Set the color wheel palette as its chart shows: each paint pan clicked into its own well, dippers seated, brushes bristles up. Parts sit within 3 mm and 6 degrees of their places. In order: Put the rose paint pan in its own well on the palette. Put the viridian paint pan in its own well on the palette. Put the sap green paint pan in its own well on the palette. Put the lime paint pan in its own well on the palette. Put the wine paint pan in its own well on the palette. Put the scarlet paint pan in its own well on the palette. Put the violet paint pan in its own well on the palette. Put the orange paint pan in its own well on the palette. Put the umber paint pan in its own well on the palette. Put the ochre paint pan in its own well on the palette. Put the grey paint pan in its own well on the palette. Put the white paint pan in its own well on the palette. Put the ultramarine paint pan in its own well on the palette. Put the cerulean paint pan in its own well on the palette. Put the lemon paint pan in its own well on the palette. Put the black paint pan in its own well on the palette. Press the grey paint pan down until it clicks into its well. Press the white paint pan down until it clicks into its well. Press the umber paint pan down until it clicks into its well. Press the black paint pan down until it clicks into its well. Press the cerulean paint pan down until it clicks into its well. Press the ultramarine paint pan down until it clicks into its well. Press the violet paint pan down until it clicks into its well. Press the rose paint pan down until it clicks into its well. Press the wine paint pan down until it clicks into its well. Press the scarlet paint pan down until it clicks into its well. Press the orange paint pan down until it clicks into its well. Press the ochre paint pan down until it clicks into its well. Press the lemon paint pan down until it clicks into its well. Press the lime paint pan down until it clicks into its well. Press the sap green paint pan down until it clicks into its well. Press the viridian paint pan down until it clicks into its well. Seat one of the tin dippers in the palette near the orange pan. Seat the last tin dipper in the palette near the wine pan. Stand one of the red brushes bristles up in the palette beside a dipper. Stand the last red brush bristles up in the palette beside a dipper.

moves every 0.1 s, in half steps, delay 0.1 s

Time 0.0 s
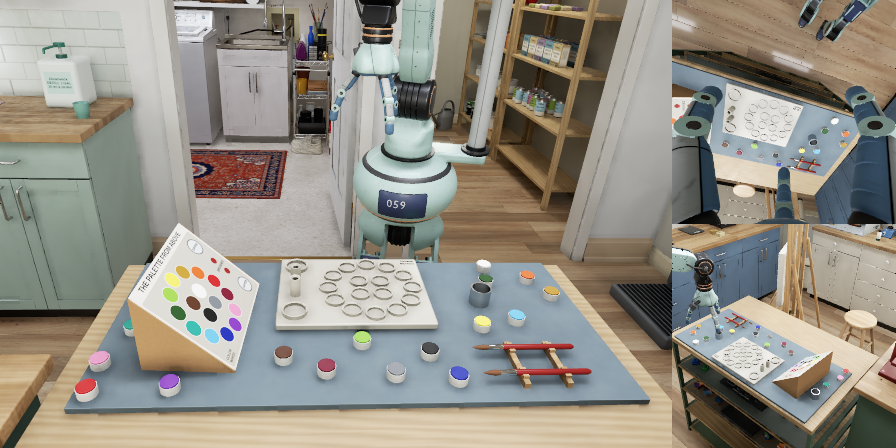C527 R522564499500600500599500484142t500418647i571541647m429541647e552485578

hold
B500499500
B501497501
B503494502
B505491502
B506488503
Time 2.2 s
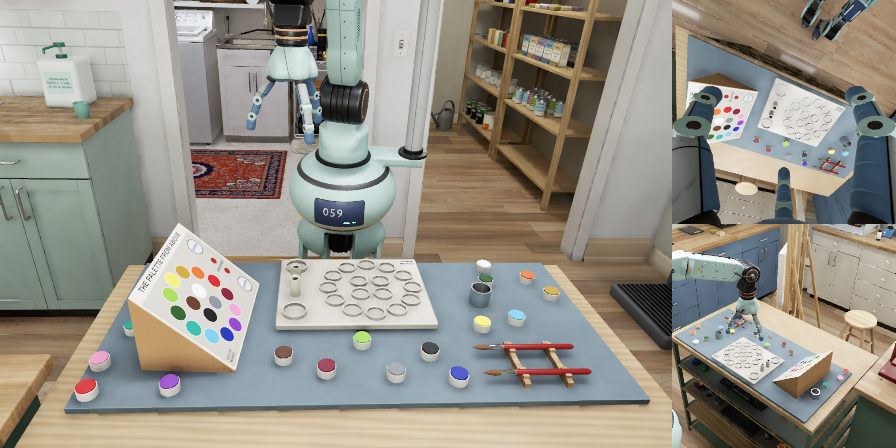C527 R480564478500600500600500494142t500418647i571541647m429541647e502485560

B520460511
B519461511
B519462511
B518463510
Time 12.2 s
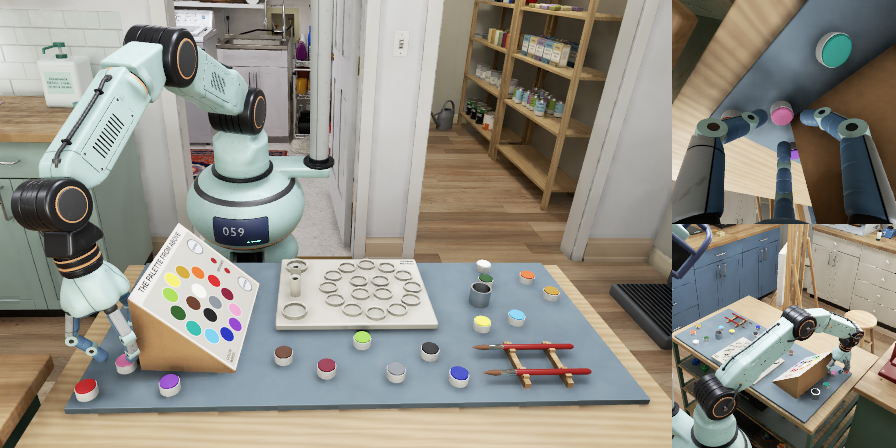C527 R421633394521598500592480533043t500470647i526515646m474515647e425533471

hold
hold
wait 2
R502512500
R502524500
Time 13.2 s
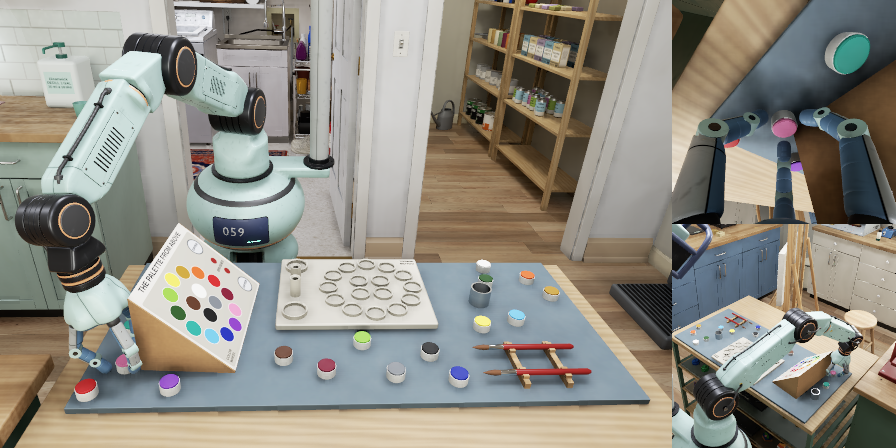C527 R421638394521598500592480533038t500473647i524514646m476514647e424536469

Rt500505498i494497498m507496497
R500500500t500509496i488493495m512493494
Rt500514494i483490491m518490491
Ri484491492m516491492
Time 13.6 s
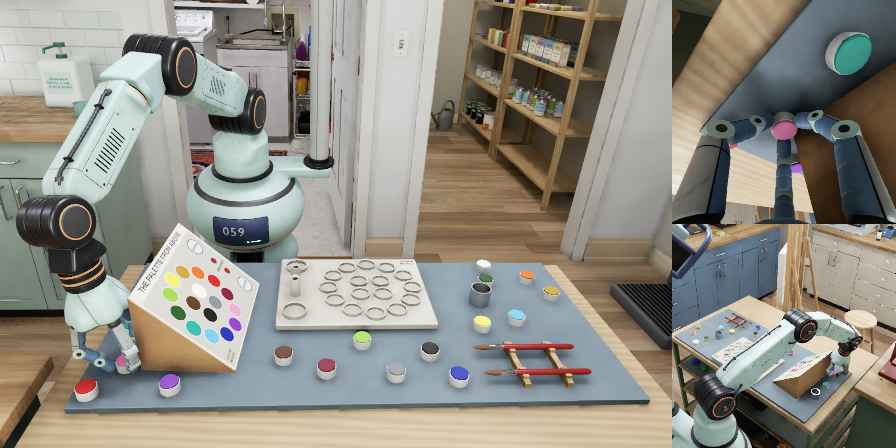C527 R421639394521598500592480533027t500478646i519511646m482510646e424536469

R500498500
R500480500
R498458502
R495428503500502500500
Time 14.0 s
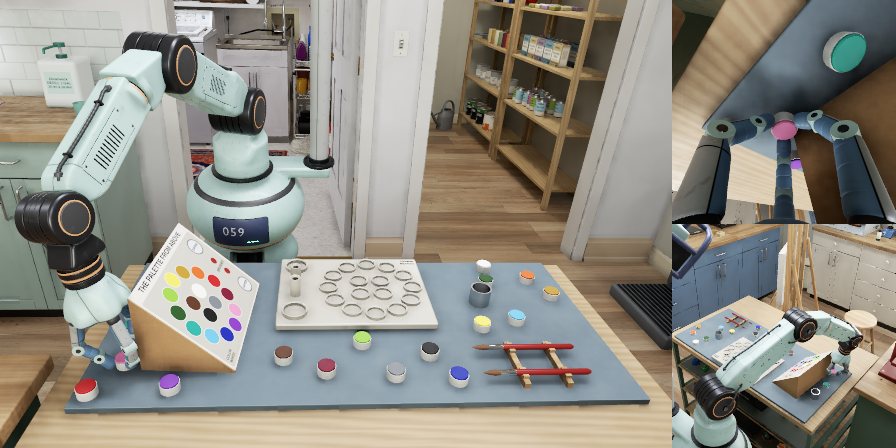C527 R421636394521598500592480533025t500479646i519510646m482510645e425535470

R492406503500504500500
R487394504500506500500
R484392510500506500500
R485394520500504500500
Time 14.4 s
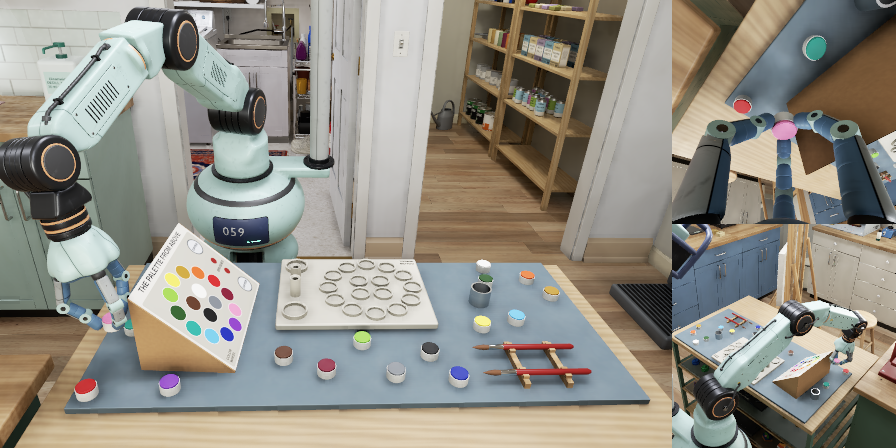C527 R419615395521598498594480530025t500479646i519510646m482510645e425526475

R492400531502504500500
R515426549502506500500
R546458563500506500500
R571488569500506498500
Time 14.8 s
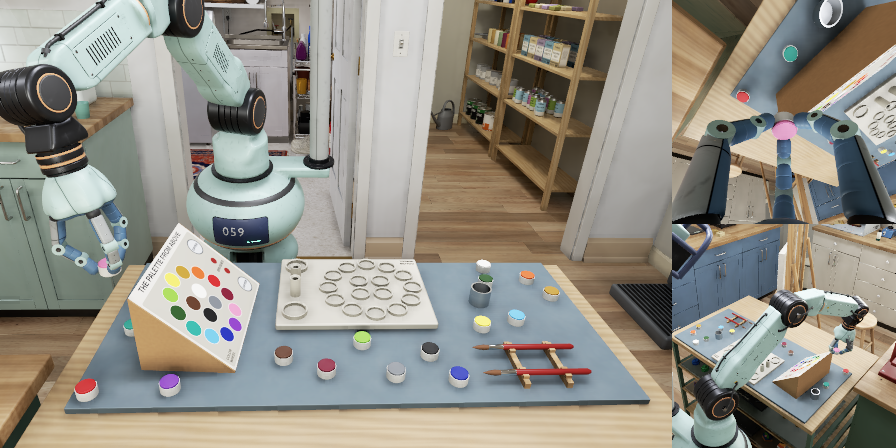C527 R420597404521598498595481526025t500479646i519510646m482510645e426513485

R583510568
R588522561502504500500
R591526557502506500500
R591528557500506500500
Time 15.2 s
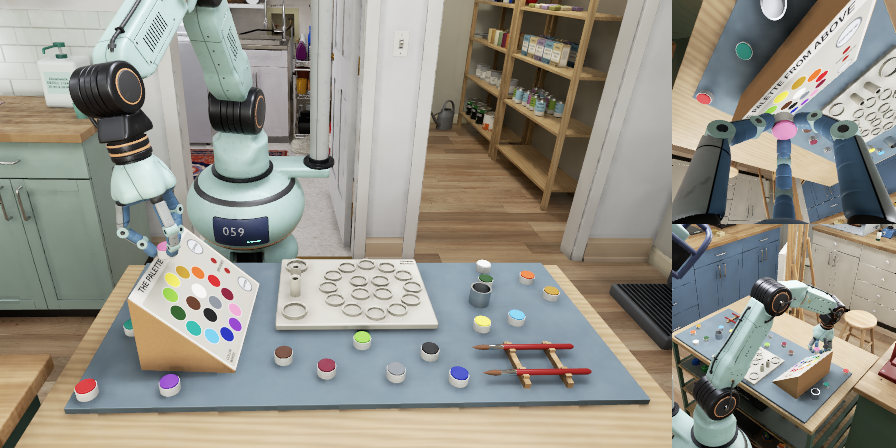C527 R438599418521598497596481522025t500479646i519510646m482510645e434500497

R591530557500506500500
R593530556
R593530554502504498500
R591530553500506498500
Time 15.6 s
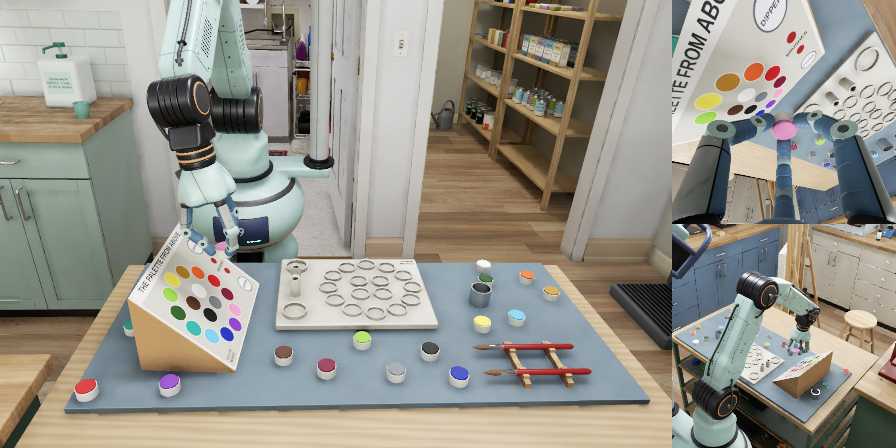C527 R458605431520598496596481518025t500479646i518510646m482510645e442495504

R593532556500506498500
R593530556500506498500
R591530553500506498500
R591532555
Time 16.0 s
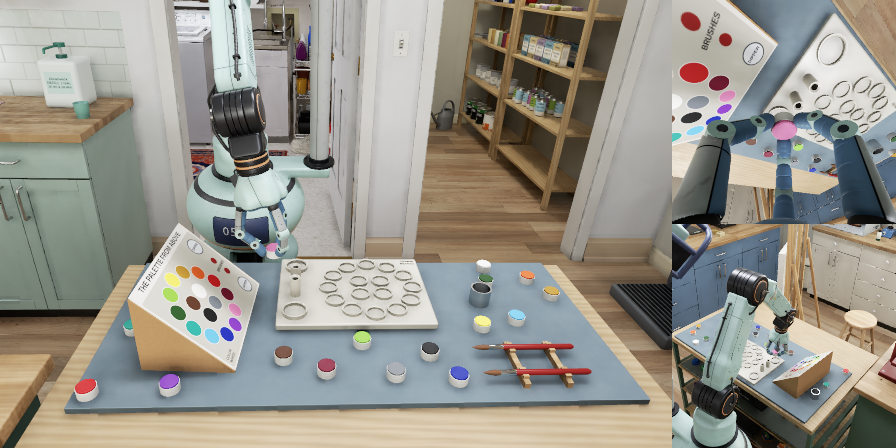C527 R478612443520598495597480513025t500479646i519510646m482510645e448493509

R591532557500504500500
R589532559500506500500
R588532561502506498500
R580534562502504498500i484493493m514491493
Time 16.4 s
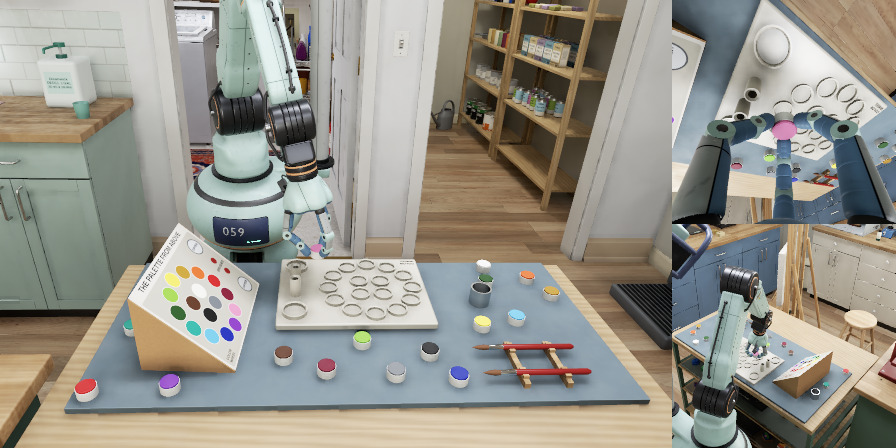C527 R498619456520598494598481510025t500479646i519510646m482510645e456493510

R572538561500504498500
R548538547500504498500
R524532530
R508520513
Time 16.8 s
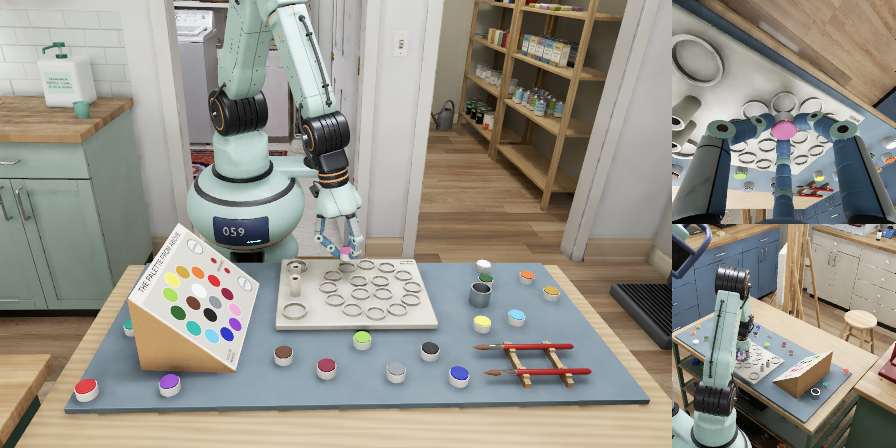C527 R511628468520598494598481506025t500479646i518511646m482510646e464495510

R501508504
hold
hold
Ri485492493m516492493
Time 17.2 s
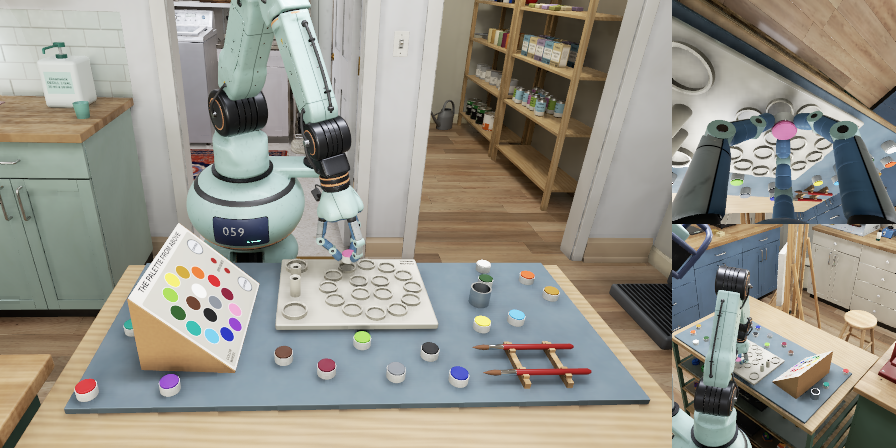C527 R511629469520598494598480506025t500479646i518511646m482510646e466496509

hold
R500502500
R498510502
R495520503
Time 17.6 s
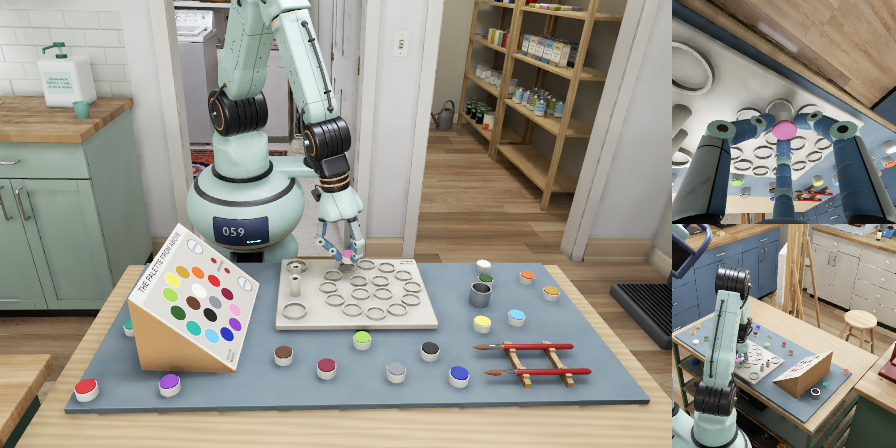C527 R511630469520598494598480506025t500479646i518511646m482510646e466497509

R495522503
R498518502
R500510500
R500506500t500509496i489493494m512494494
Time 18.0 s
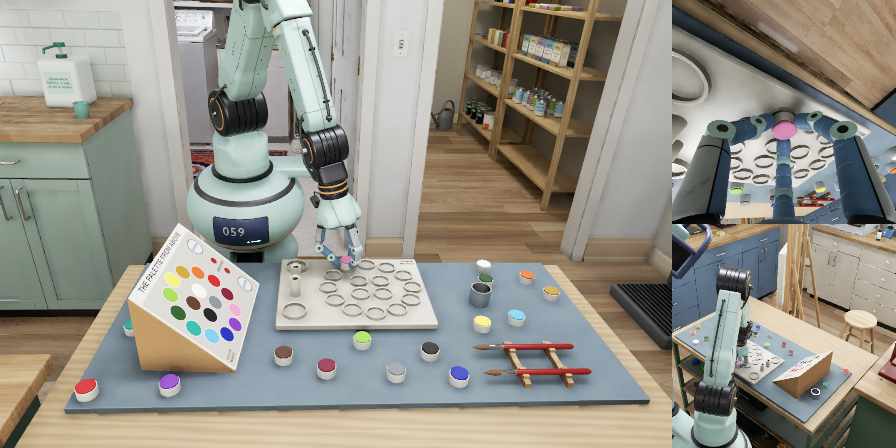C527 R511634469520598494598480506025t500480646i518511646m482510646e467498507

Rt500503499i496498498m504498498
Rt500498500i501500500m499500500
Rt500496501i502501500m497501500
Rt500494501i504502500m496501500
